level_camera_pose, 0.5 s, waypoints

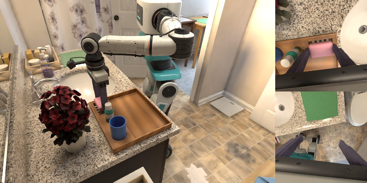R -265 194 1246, 0 100 0, -16 0 99, 128. L -156 455 569, 0 100 0, -49 0 87, 79. Base. Camera 514, 0 57 82, 100 0 0
R434548561500600500484500599128 L461614392500600500451500587079 B500500500

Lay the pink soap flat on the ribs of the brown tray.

L461616392500600500451500587069
